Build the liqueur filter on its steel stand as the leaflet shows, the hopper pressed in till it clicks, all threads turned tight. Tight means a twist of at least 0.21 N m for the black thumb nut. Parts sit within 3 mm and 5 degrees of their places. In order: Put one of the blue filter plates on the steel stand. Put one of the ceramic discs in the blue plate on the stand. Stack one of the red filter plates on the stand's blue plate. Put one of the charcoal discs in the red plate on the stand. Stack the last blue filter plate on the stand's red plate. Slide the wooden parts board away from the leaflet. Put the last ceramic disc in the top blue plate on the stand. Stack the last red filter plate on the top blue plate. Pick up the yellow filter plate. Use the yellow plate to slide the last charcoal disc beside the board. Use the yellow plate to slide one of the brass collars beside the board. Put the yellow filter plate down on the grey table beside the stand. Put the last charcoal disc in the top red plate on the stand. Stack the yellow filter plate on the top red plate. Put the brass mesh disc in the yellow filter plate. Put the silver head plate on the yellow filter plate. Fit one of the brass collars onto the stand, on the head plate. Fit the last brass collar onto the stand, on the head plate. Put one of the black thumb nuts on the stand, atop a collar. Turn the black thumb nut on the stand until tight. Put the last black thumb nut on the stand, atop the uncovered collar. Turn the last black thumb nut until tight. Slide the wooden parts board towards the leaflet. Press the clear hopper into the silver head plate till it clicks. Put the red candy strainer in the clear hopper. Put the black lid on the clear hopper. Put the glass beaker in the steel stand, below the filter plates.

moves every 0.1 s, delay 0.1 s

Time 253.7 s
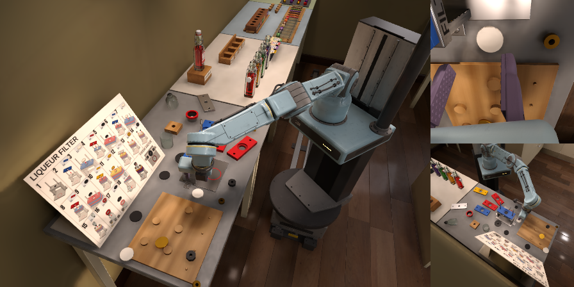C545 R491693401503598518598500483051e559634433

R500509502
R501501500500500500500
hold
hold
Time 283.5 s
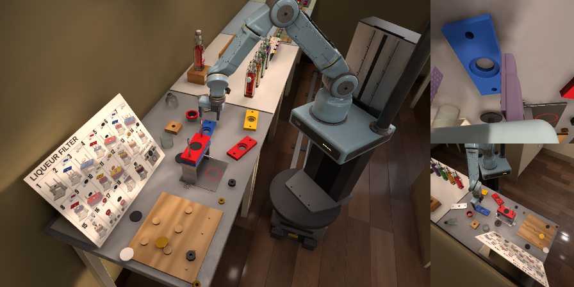C545 R502701491500600500596500472067e555588499

R491520479
R495520489
R498517496500500500500
R500513498
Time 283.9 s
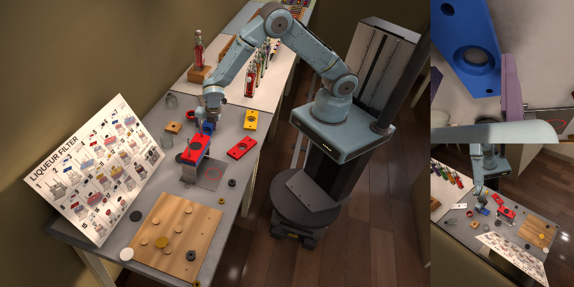C545 R498708482500600500596500472067e549595493

R500507500
hold
hold
R500500500500500500482
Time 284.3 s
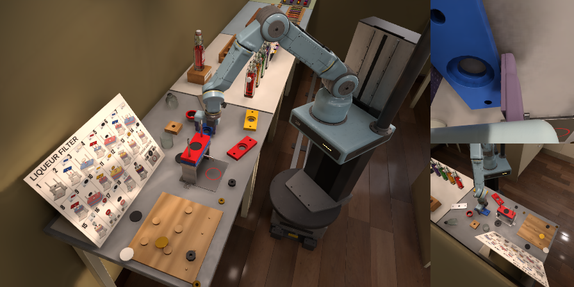C545 R498712482500600500596500472067e547597493

hold
hold
hold
hold
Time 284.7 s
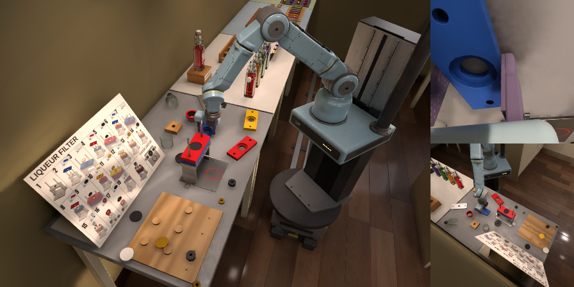C545 R498712482500600500596500472056e547597493

hold
R500499500500500500490
R500491500
R500480499
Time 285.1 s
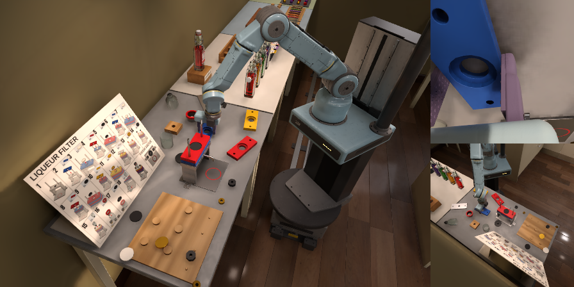C545 R498712482500600500596500472055e547597493

R499466497500501500500
R497454494
R495449489500502500500
R493450485
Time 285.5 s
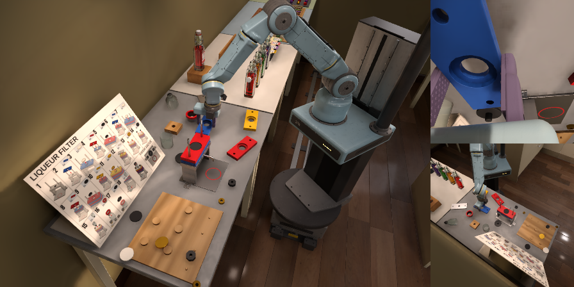C545 R498698481500600500596500471055e554590493

R491454480500501500500
R489455475500502500500
R487460470
R484464467500502500500
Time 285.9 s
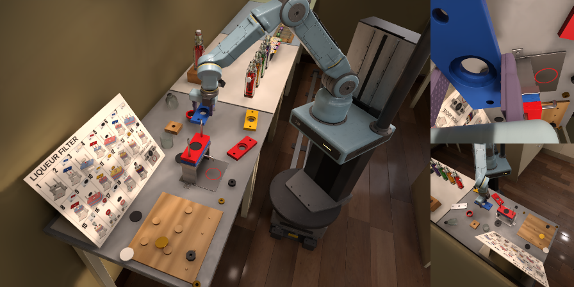C545 R495680474500600500595500469055e561583490

R483467463
R483468460500501500500
R483472460500502500500
R482475460
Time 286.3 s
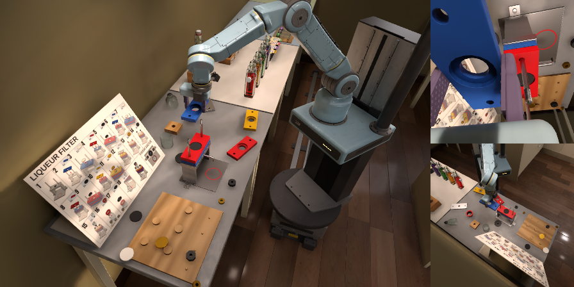C545 R488662456500600500594500467055e560586483

R485485467500501500500
R491497478
R495501490
hold
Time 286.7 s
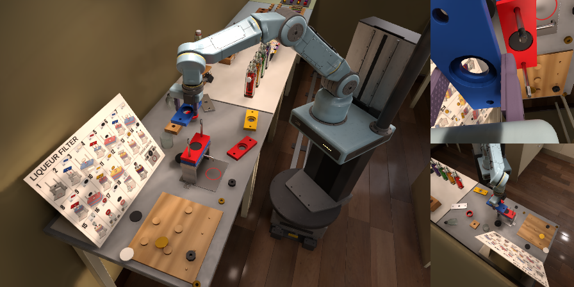C545 R482656443501600500594500465055e555593474

R500500500
hold
hold
R503500494
R508501486500501501500
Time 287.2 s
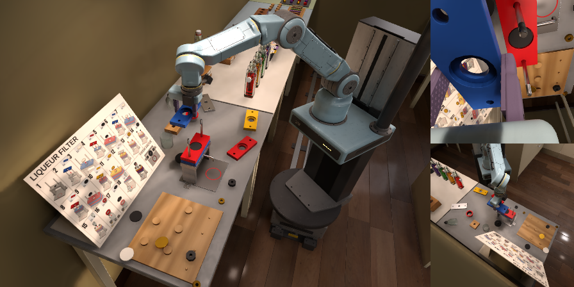C545 R481656441501600500594499465055e555594474

R514502474
R518502468
R515506472
R510510482
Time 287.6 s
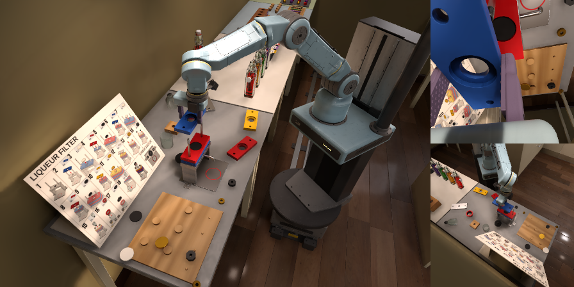C545 R486657434500600500593500464055e558593469

R505511493
R502508498
R500504500
hold
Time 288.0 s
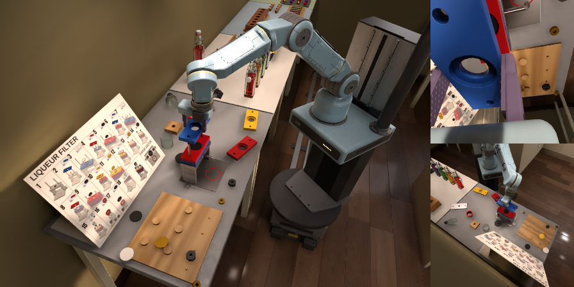C545 R490661427500600500593500464055e559593467

hold
hold
R500507500
R500515500
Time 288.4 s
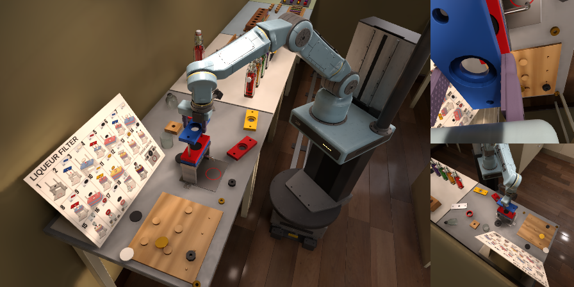C545 R490661427500600500593500464055e559594467

R500525500
R500531500
R500531500
R500527500
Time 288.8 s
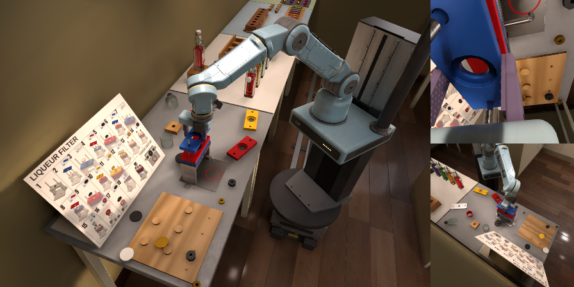C545 R490671427500600500593500464055e557596466

R501518500
R500509500500500500510e501502496
R500503500500500500509
hold
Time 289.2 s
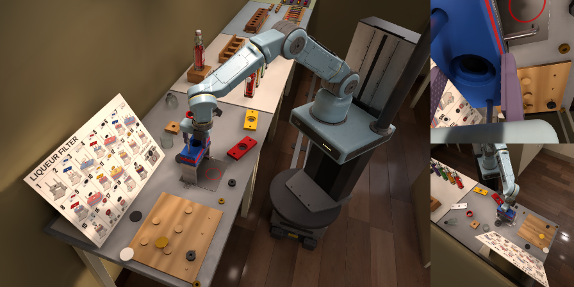C545 R490680427500600500593500464064e555599465

hold
hold
R501500500
R503498499
R502490499
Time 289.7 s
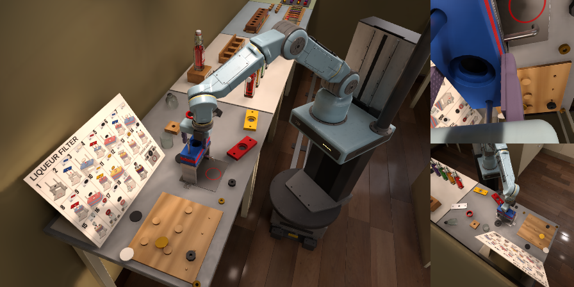C545 R490680427500600500593500464064e556599464

R500483498500497501500
R498481492499485503500
R497482482498472504500
R495488475499464505500
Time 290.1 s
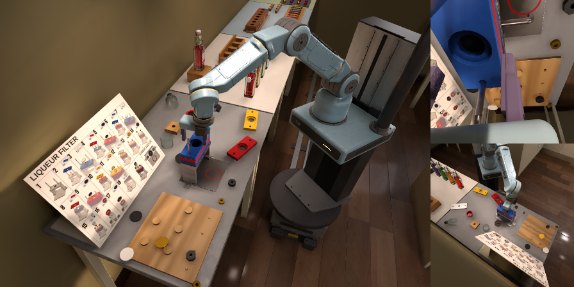C545 R490673424497600499598503479064e557596465

R493494471500461506500
R493498467500460507500
R493500467500461507500
R493503469501461507500
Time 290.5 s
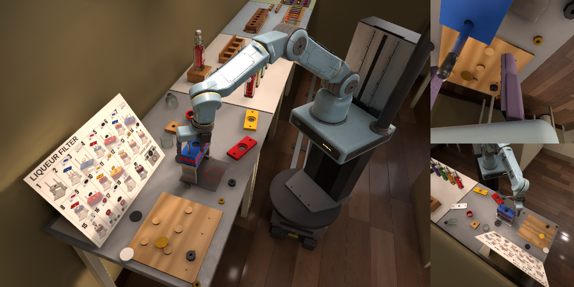C545 R487670411489599494592512536064e556600463

R492506470502461508500
R491511472503462509500
R489516473503461510478
R488520477504462510500
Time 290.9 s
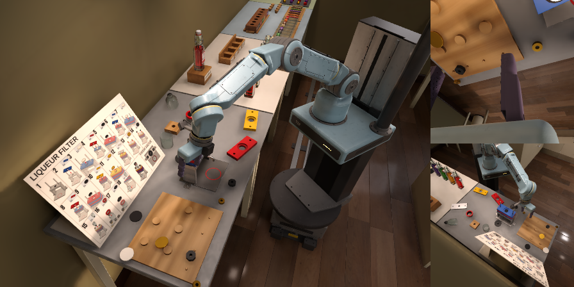C545 R484674398482598489554519582064e553607458

R488523480505462510500
R488525483506462511500
R488527486507462511500
R488527489508462512500
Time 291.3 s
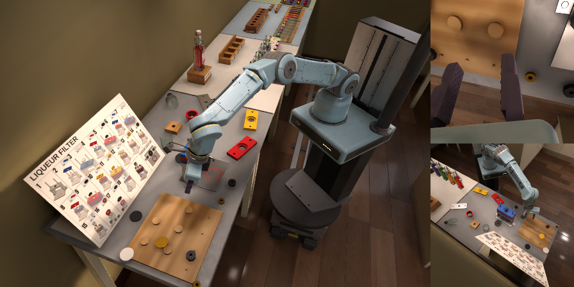C545 R479684390474595484498516599042e549617454

R488527490508463512500
R491521493506471509500
R494514496504482506500
R497507498502491504500
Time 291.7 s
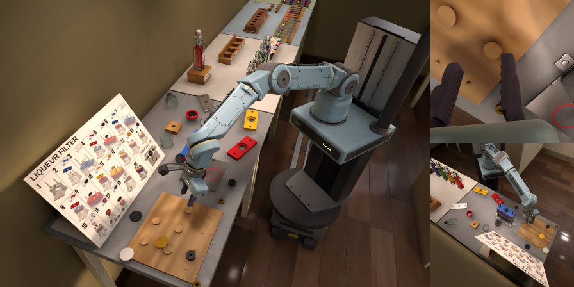C545 R474694386468593480452502587042e546626453

hold
hold
R500499500500500500500
hold
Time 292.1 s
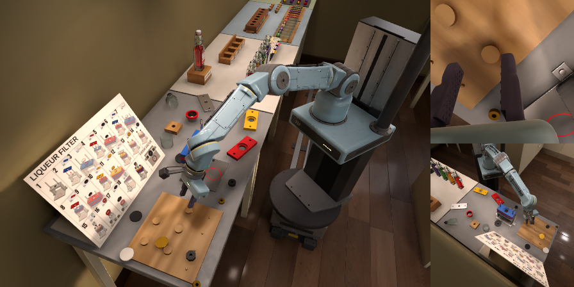C545 R474695386467592479447500585042e546627453

hold
R501507499
R502516498
R503525497
R503529497
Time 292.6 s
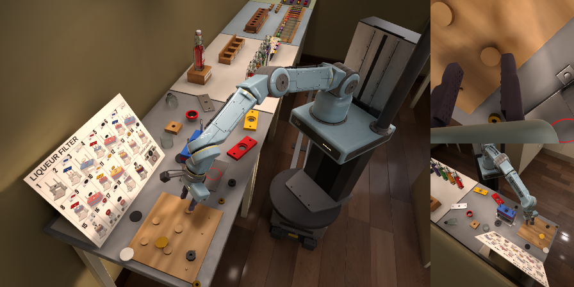C545 R474700385467592479447500585042e545629453

R502525498
R501516499
R500507500
hold
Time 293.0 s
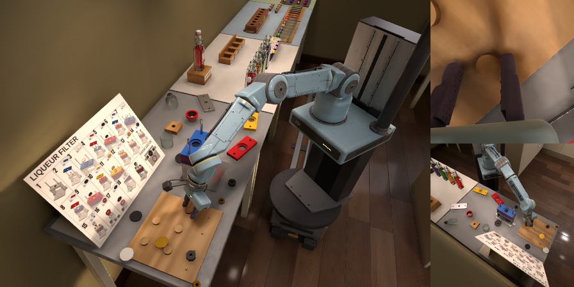C545 R475709385467592479447500585042e545634451

hold
R500499500500500500477
hold
hold
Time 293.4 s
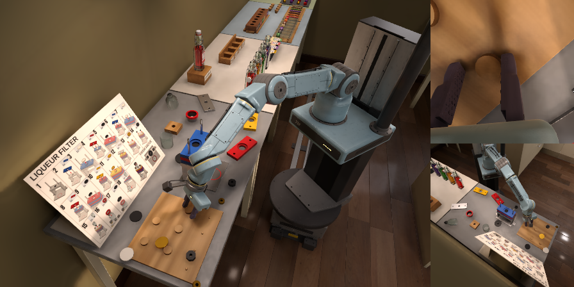C545 R475709385467592479447500585036e545635451

hold
hold
hold
R500500501500500500491
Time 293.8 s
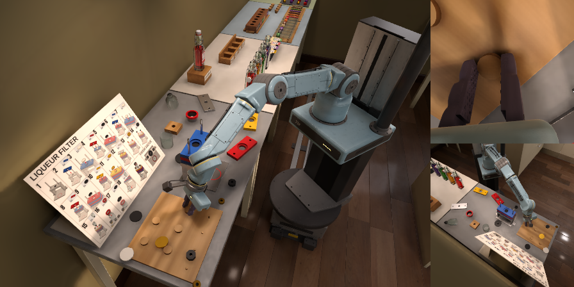C545 R475709384467592479447500585025e545635451

R502500505
R504500509
R505500512
R505500510
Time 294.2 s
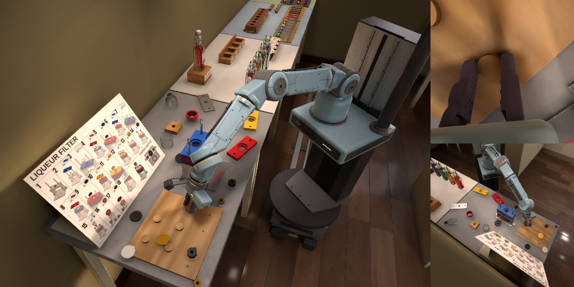C545 R476709387466592479447500585025e544632453

R504500507
hold
hold
hold
R505500500
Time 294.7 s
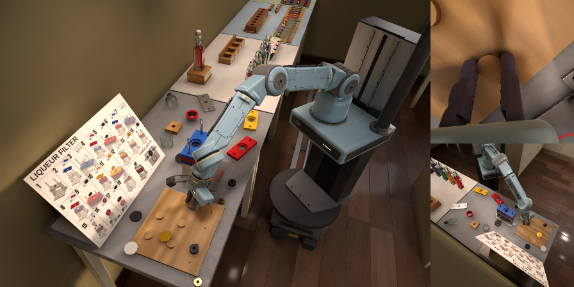C545 R477709389466592479447500585025e544629455

R512500500
R518500497
R521500493
R523500491
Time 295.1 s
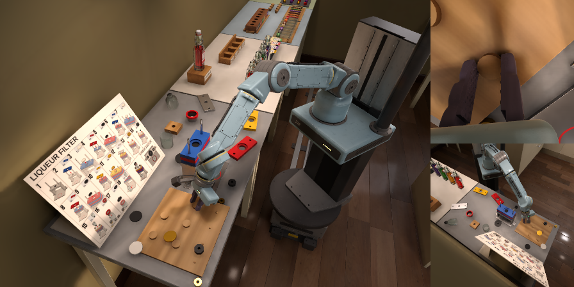C545 R482709389466592479448500585025e546625454

R523500491
R522500492
R522500491
R523500492
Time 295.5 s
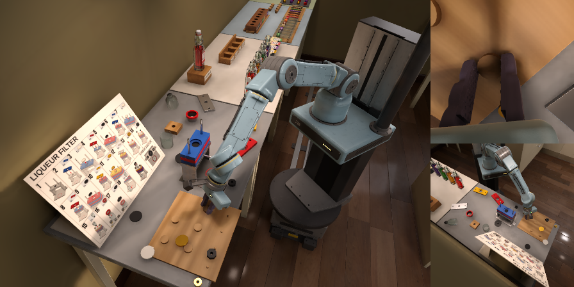C545 R492709385466592479448500585025e550620451

R522500492e507492496
R522500492e507493496
R520500493e509492494
R516500500e508491497
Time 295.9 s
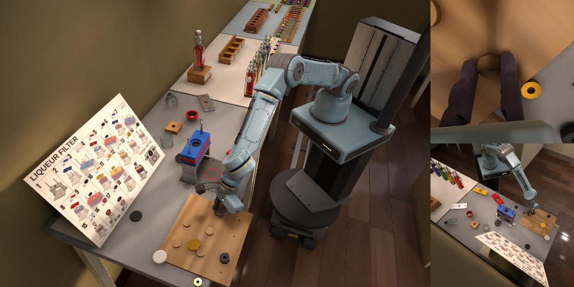C545 R501709382466592479448500585025e554616448

R511500507e505490502
R507500510e503491504
R504499511e501492505
R504499511e501492505
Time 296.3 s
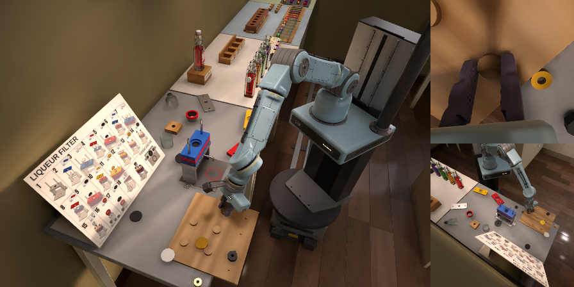C545 R506709384466592479447500585025e557612448

R504500512e502492505
R504500510e502493504
R503499509e502494504
R502499506e501496502
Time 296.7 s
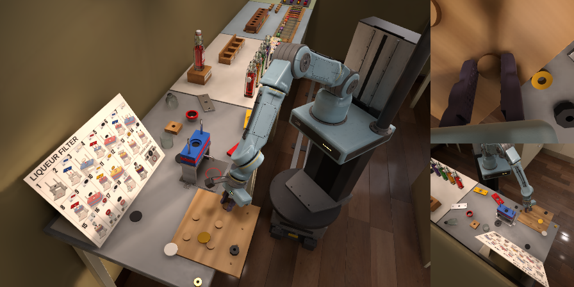C545 R508709389466592479447500585025e558609450

Re500499501
hold
hold
R500500500500500499511
hold
